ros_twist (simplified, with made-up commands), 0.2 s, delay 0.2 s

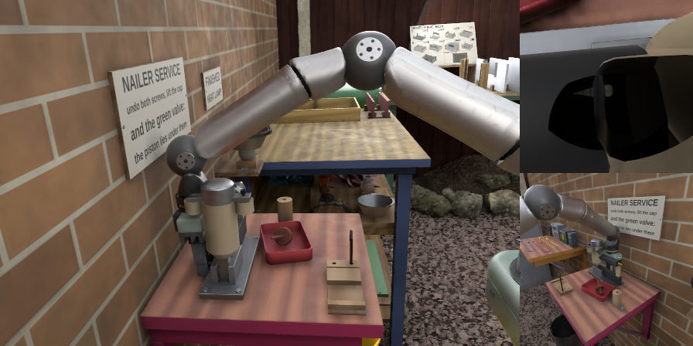R 662 -70 13, -5 0 -100, 0 100 0, 44. Camera 429 643 441, 15 -94 -32, -99 -13 -6

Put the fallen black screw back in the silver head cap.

twist: {linear: {x: 0.000, y: 0.000, z: 0.000}, angular: {x: 0.00, y: 0.00, z: 0.00}}
gripper: {position: 0.041}
